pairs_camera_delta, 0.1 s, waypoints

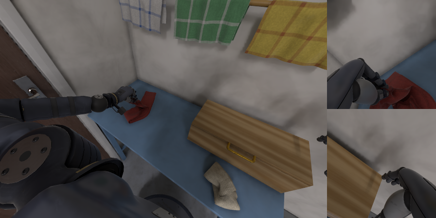R 471 132 356, 0 67 74, 57 -61 55, 96, tips 15 -12 123, 21 106 124, 4 106 125, -13 107 122, -28 104 102. L -160 -55 703, 26 27 93, -46 88 -13, 0, tips 14 -38 125, 21 -49 125, 4 -51 126, -13 -47 122, -28 -49 110. Base. Head 35 48. Camera 586, 0 -67 -74

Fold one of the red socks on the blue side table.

R: position x=+0 y=+0 z=+0 | L: position x=-4 y=+7 z=-1 rotation rx=-1.0 ry=-0.7 rz=-0.1 grip=+1 thumb thumb_x=+4 thumb_y=-25 thumb_z=-10 index index_x=-1 index_y=+14 index_z=-6 middle middle_x=+1 middle_y=+6 middle_z=-3 ring ring_x=+0 ring_y=-1 ring_z=+0 little little_x=+0 little_y=-1 little_z=+0 | base forward=+0 left=+0 turn_left=+0.0 | head pan=-0.2 tilt=+0.0
